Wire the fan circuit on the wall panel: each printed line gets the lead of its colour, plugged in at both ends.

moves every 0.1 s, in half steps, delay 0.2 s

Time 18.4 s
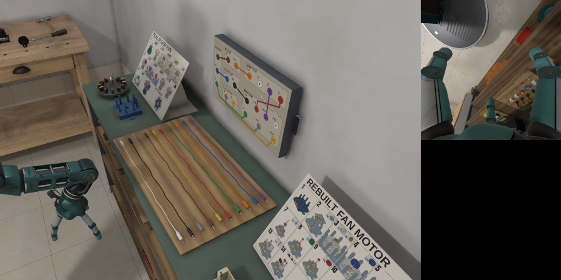C539 R388742424500600500584500554148t500416653i573542653m427542653e352657401

hold
R497500503504502502500
R494500505508506504500
R491498508512510506500
R487498513518512509500
R485494517524516511500
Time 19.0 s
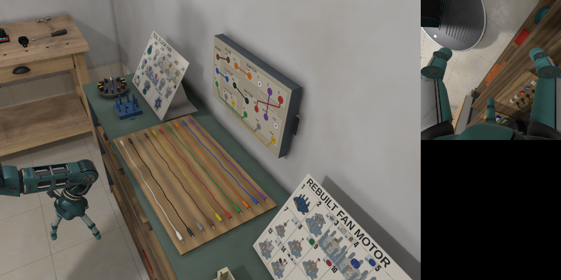C539 R387742424499600504586499551148t500416653i573542653m427542653e352658400

R486490521529518510500
R489486524532520510500
R492484525532520510500
R496480527530520509500
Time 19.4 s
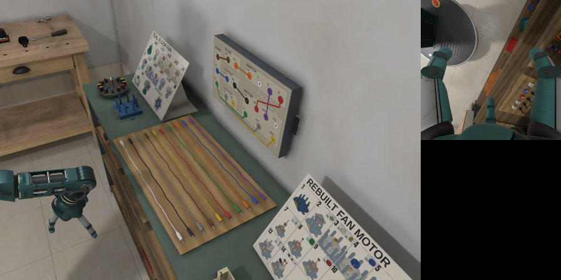C539 R384741429493597522591497541148t500416653i573542653m427542653e350658397

R497476525532520508500
R500472526533520506500
R505468525532520505500
R508466522531520503500
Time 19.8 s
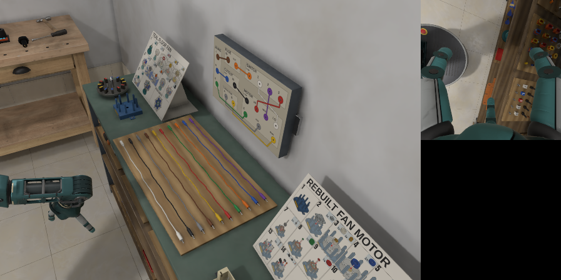C539 R384736435493589545597495525148t500416653i573542653m427542653e347659394

R509462521532520502500
R514458520534520501500
R517456517534520501500
R521452514533520499500
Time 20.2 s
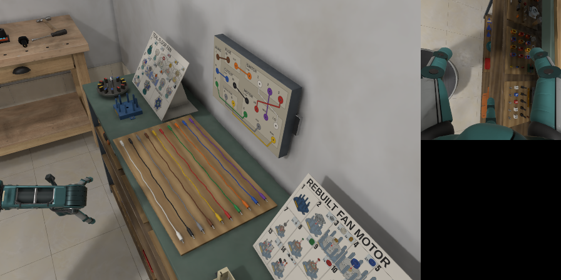C539 R386728440500576565599492509148t500416653i573542653m427542653e343659392

R522450511533520499500
R522448508533522496500
R524446504532522495500
R524442501533520494500
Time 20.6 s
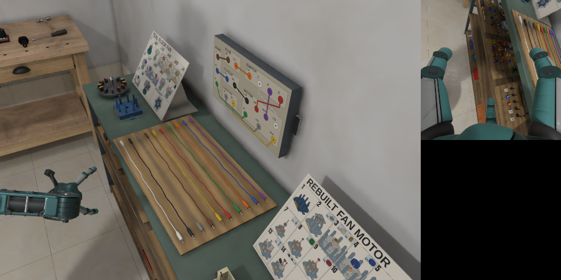C539 R390717444511558581599491493148t500416653i573542653m427542653e340660390

R526440497533520494500
R526438494532520492500
R527438489531522490500
R526436484531522490500
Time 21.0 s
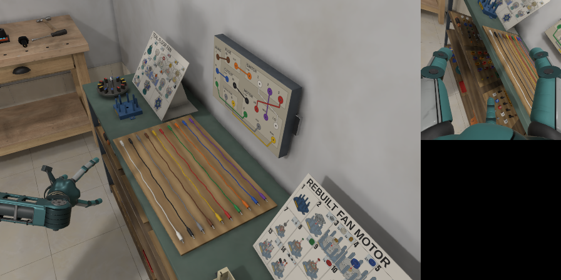C539 R396704444527537589596490475148t500416653i573542653m427542653e336660390

R525434480531522490500
R524434478531520488500
R523434474530520486500
R518440475527518489500
